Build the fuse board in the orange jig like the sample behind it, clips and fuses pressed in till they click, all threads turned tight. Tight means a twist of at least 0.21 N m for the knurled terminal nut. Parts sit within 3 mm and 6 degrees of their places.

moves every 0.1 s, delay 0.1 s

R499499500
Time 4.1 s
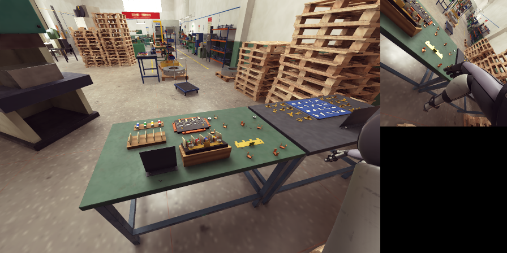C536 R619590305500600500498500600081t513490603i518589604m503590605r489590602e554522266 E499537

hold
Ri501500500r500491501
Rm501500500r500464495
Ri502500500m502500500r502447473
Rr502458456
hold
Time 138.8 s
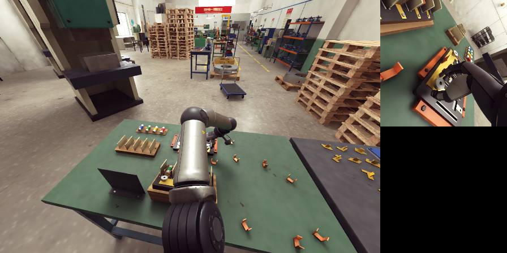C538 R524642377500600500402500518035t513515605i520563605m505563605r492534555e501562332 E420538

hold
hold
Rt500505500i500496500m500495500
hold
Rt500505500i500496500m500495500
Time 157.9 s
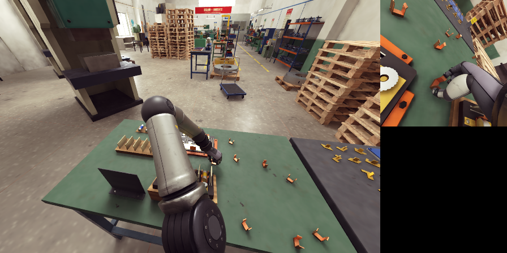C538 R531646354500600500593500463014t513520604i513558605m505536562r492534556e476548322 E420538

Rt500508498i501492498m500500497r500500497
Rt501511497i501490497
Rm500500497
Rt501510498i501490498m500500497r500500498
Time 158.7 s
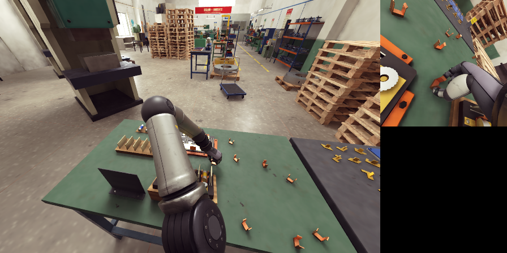C538 R531646354500600500593500463012t513522604i513557605m505537556r492534551e476548322 E420538

R499491499m500500498r500500498
R499477500
R498467510502498500500
R495467527505495501500i502489497m500501498r500501498
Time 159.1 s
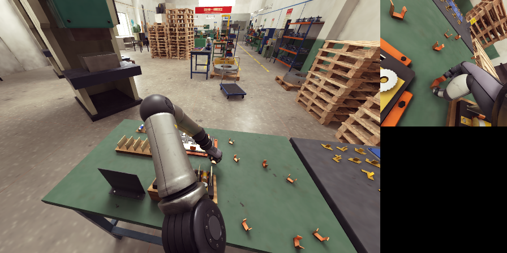C538 R531643354500600501593500463012t513522604i513557605m505537554r492534549e475546321 E420538

R492472544508492501500e506492498
R490478556510490501500
R490486561511490501500
R490496561511489501500i501490497r500501499
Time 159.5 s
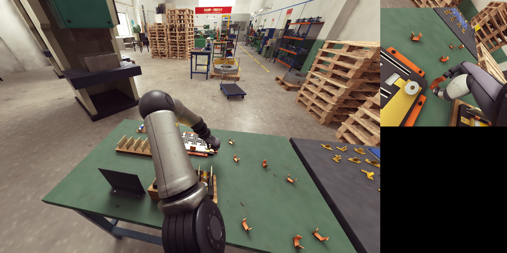C538 R529634369499600509596504472013t513522604i513556605m505538552r492535547e476542319 E420538

R491508552510491501500
R493519537507493501500
R496521520505496501500
R498514508
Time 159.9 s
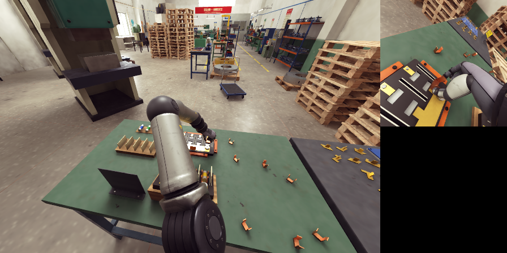C538 R526637386496598518598507482013t513522604i513556605m505538552r492536546e479548323 E420538

hold
hold
hold
hold
hold
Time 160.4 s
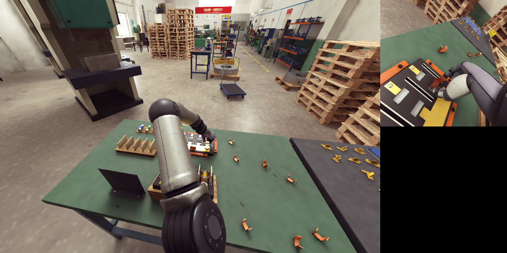C538 R526640387496598520598508483013t513522604i513556605m505538552r492536546e479551325 E420538

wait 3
R500501499501501501500
R500503499
R500505499
R500506499
R501504497
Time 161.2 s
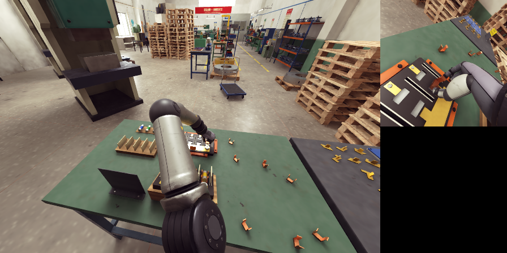C538 R526641387495598521598509482013t513522604i513556605m505538552r492536546e480551325 E420538

R502502495
R502500496497500500500
R501500498493501498500
R500501502487501497500
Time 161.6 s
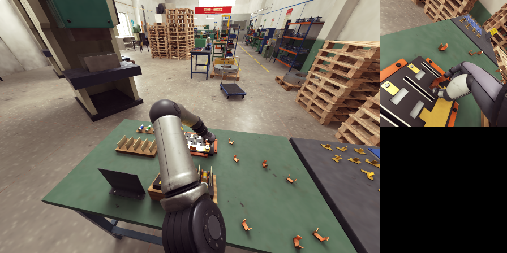C538 R526642386495598520598509482013t513522604i513556605m505538552r492536546e480552326 E420538

R499501505483501495500
R498502505486500496500
R499502503
R499501501
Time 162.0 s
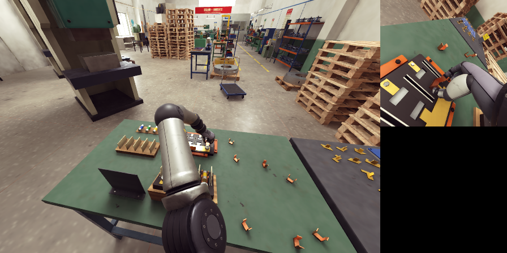C538 R526643387499600505598502480013t513521604i513556605m505538552r492536546e482557328 E420538

hold
hold
hold
hold
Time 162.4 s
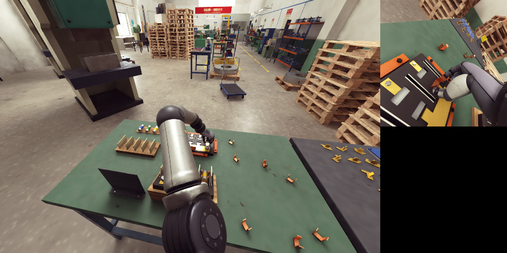C538 R526643388500600502598501481013t513521604i513556605m505538552r492536546e483559329 E420538

Rt501508498i501493498
R499499499t500503500i500498500
Rt500499500i500501500
R499498499t500498500i500502500
Rt500497500i500503500
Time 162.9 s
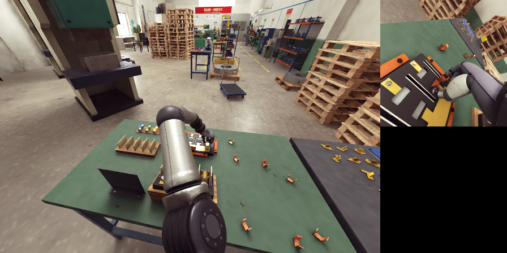C538 R526643388500600502598501481015t513520605i513558605m505538552r492536546e483559329 E420538

R499495499t500496500i500504500
R500482499t500494500i500506500m500499504r500499504e502489497
R504467499501502500500m500500505r500499505e502482494
R520462500505508498500i500503500m500500506r500500506e507483495
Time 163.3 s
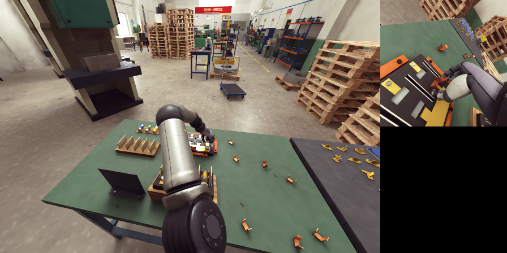C538 R526640388500600502598501481022t513515604i513563605m505537555r492535548e482558329 E420538

R539466501510516497500m500500505r500499505
R557476502514522495500i500501500m500500504r500499504
R567483504516525494500m500500503
R571488504516527492500
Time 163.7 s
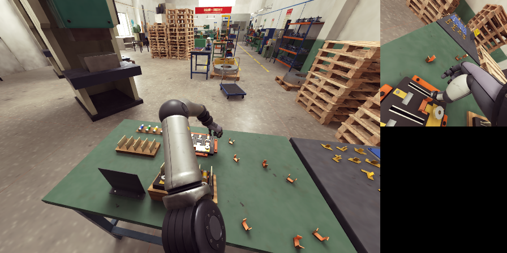C538 R539629389505599513593500464025t513513604i513565605m505537561r492534555e486553328 E420538

R568491504515526491500
R553502502512521492500
R535513501508514494500
R517515499
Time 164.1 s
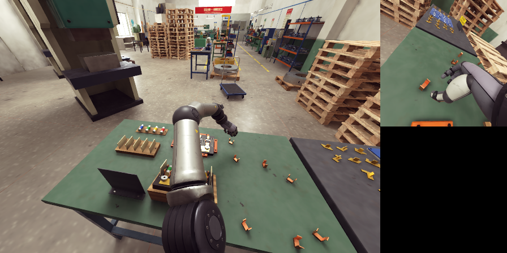C538 R560628391518595525580501439025t513513604i513565605m505537562r492534555e494561332 E420538

hold
hold
hold
hold
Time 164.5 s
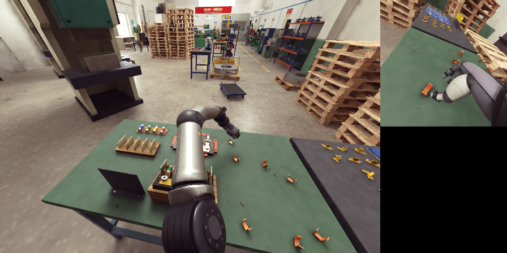C538 R563631391521594527577500436025t513513604i513565605m505537562r492534555e498565333 E420538

hold
R502510505500502500500
R504520509500504500500
R505531509500505500500
R504534506
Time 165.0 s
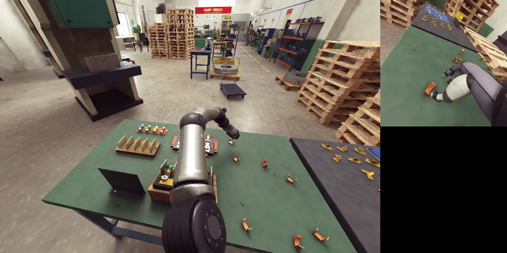C538 R564635393522594526575500434025t513513604i513565605m505537562r492534555e500568334 E420538

R502531502
R500524500
R499514499
hold
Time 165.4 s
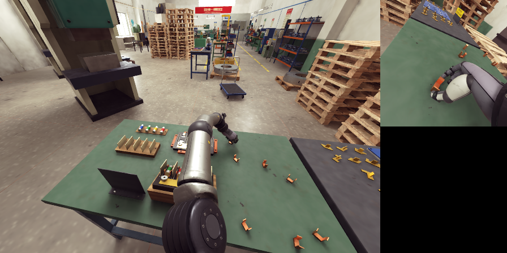C538 R565645394523594525574500433025t513513604i513565605m505537562r492534555e507577334 E420538

hold
hold
R499499498
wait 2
Rt500505500i500495500
hold
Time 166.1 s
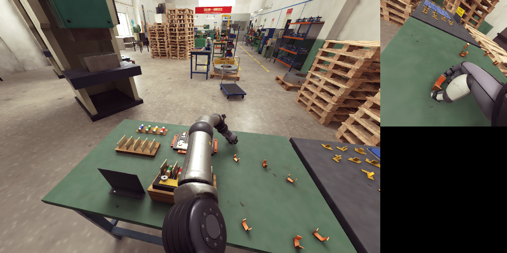C538 R565647394523594525574500433025t513513604i513565605m505537562r492534555e508578334 E420538

Rt500505500
Rt500504500i500496500
Rt500504500i500496500
Rt500504500i500496500
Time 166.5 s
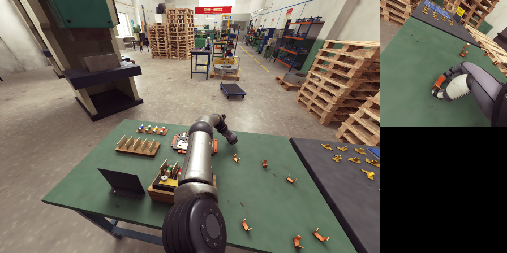C538 R565647394523594525574500433016t513519605i513559605m505537562r492534555e508578334 E420538

Rt500504500i500496500
Rt500501500i500498500
Rt500505499i501494499m500500499r500500499
Rt500510497i501490497m500500497r500500497
Rt500511497i501489497
Rt501512497i502488497m500500497
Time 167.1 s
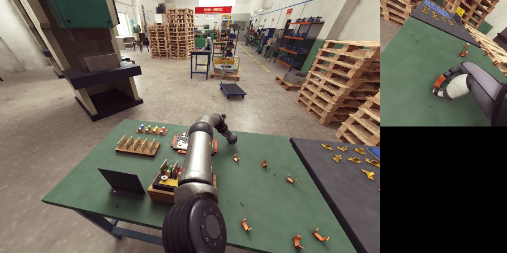C538 R565647394523594525574500433013t513522605i513557605m505537561r492534554e508578334 E420538

Ri502489497m500500497r500500498
Rr500500498
Rm500500497r500500498
hold
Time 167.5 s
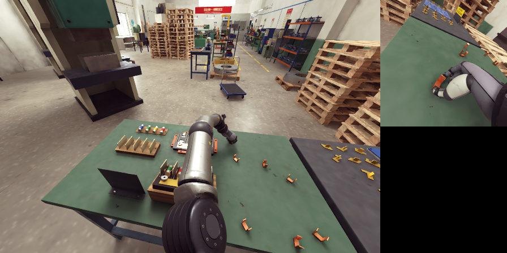C538 R565647394523594525574500433012t513522604i513556605m505537556r492534550e508578334 E420538

R499496499i501489497m500500498r500500498
R499484499m500500498
R494471499500498500500
R476470501499493502500m500501498r500501499
R456477504498486504500e467466497
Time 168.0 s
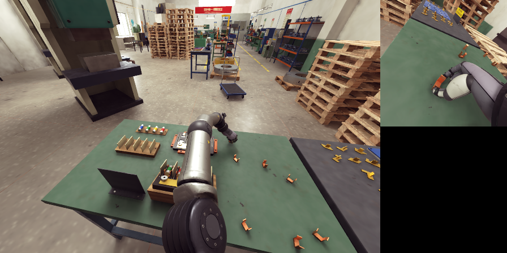C538 R565643394522594525574500433012t513522604i513556605m505537554r492534549e506576334 E420538

R440488507497482505500e467467494
R432494508497479506500r500501499e468470493
R431496508496479506500
R430496508496478507500
